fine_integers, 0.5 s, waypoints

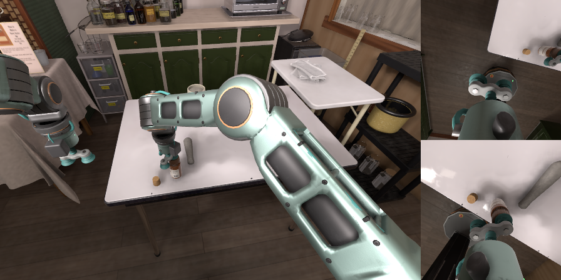R 608 44 105, 0 1 -100, 77 -64 0, 0. L 532 260 240, 0 0 -100, 0 -100 0, 40. Camera 131 -14 641, 71 -13 -69, -18 -98 0
60775,4381,10499,-28444,-13251,-108,0,53241,25977,24041,31416,-2,-8,4000

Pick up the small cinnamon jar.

60797,4252,10561,-28235,-13133,86,4000,53291,25941,24034,31419,-6,-13,4000
